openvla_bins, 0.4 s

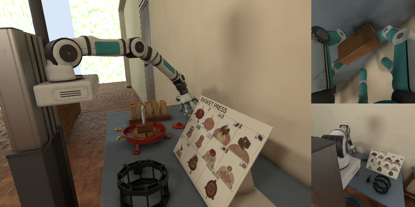R 261 64 1306, 44 89 12, 85 -37 -37, 85, tips 0 -53 147, 48 -16 147, 29 39 146, -29 40 147, -49 -15 147. Base. Camera 470, -7 -96 -26

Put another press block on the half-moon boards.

93 78 90 130 154 135 137 128 128 128 128 128 128 128 128 128 128 128 128 128 128 128 128 128 128
